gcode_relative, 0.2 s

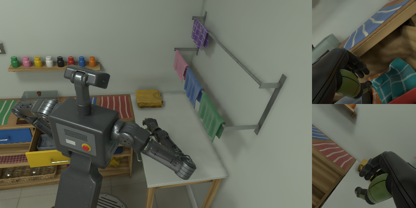R 412 -186 311, 44 39 -81, 60 54 59, 23, tips 15 28 125, 21 66 125, 4 66 125, -13 66 122, -28 69 110. L 331 375 110, 41 20 -89, -81 -38 -45, 14, tips 15 -32 124, 21 -61 125, 4 -61 125, -13 -62 122, -28 -64 110. Base. Camera -687 -506 1383, 77 19 -60, 30 -95 10

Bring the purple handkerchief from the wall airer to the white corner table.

T1 G91 G1 X0.0 Y0.0 Z0.0 A0.0 B0.0 C0.0 S23.5
T2 G91 G1 X-2.6 Y1.9 Z3.7 A-0.5 B0.5 C0.0 S13.4
